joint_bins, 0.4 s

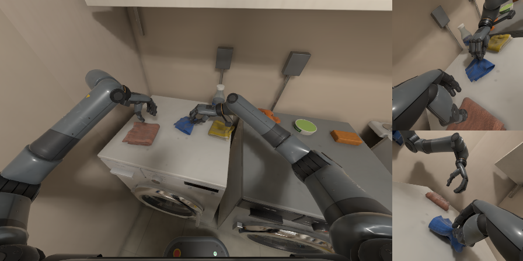R joints 48 36 -38 80 108 -51 -57, 646 8 902, 11 51 -85, 17 84 52, 0, tips 18 44 121, 24 58 124, 6 57 124, -13 53 121. L joints 34 57 -20 112 67 -76 8, 602 224 978, -1 0 -100, -82 57 1, 41, tips 16 -18 123, 26 -76 124, 6 -76 124, -15 -76 121. Torso joints 609. Base. Head 0 46. Camera 131 0 1366, 70 0 -72, 0 -100 0

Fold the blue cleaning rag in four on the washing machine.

113 130 142 125 141 120 105 0 128 128 128 128 128 128 128 128 128 128 128 128 128 128 128 128 128 128 128 110 128 128 128 128 128 128 128 128 128 128 128 128 128 128 128 128 128 128
